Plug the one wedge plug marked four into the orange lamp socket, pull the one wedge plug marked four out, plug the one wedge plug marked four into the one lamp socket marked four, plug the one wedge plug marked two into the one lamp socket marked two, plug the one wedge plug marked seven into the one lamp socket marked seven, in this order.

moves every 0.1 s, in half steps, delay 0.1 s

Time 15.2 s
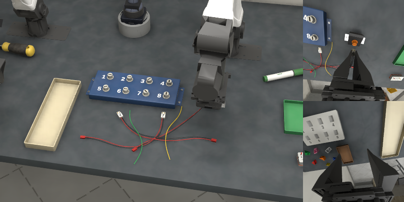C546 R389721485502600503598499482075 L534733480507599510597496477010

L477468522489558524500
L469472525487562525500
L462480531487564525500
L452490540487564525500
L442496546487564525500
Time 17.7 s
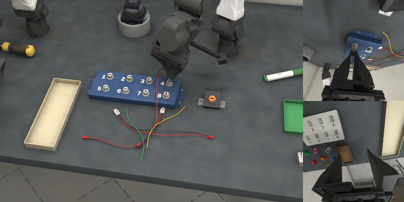C546 R389721485502600503598499482075 L507737500458590509485502401010

L500510504505500498500
hold
L503512503
hold
L502512505
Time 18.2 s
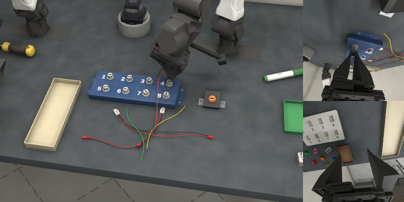C546 R389721485502600503598499482075 L507737500458590509485503401010

hold
hold
L499508493501502498500
L495506482496502500500
L492504474491502500500
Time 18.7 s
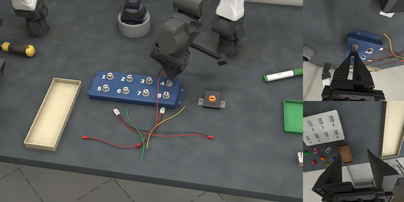C546 R389721485502600503598499482075 L507737499458590509484503401010

L490504474490500502500
L495506478491500500500
L500512485495500498500
L508516501501500494500
L517520516509500489500
L520520518
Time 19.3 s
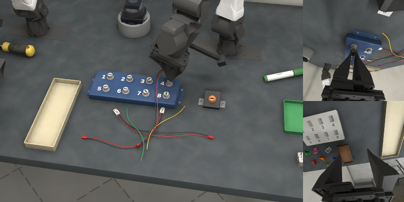C546 R389721485502600503598499482075 L507737499459591509484503401010

L520520518509498489500
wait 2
L525524522508500486500
L531530529510500483500
L546544540513500475500
L564558553517500468500
L582566566522500460500
L595570576526498452500
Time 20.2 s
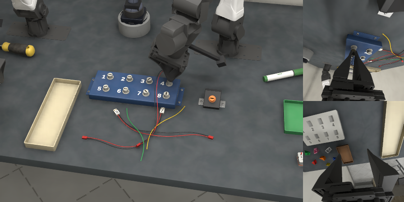C546 R389721485502600503598499482075 L507739500460591509483502401010

L599568577529498450500
L594564573528498451500
L576550560523498462500
L556538547519498471500
L538530537517498481500
L517516525510500492500
L496498509505500502500
L477480496501500512500
L474476495501502513500
L475478497
L483488503503502508500
L492496507505500502500
L496498509505500502500
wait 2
L496498509505500502516
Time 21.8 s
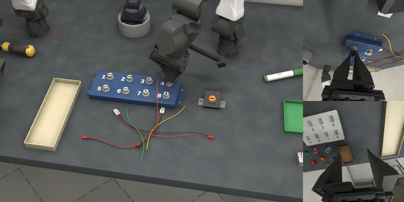C546 R389721485502600503598499482075 L506739499459591507483500401010

hold
hold
hold
L497494507504500500494
L491468505502500501500
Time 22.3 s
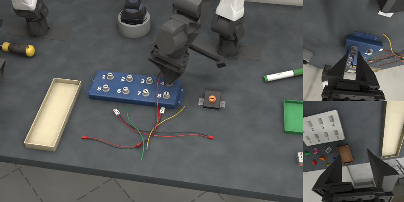C546 R389721485502600503598499482075 L506739500459591508483501401020

L486442498500496500500
L478440490502478496500
L473456486506458492500
L467472481509442491500
L460478476510436492500
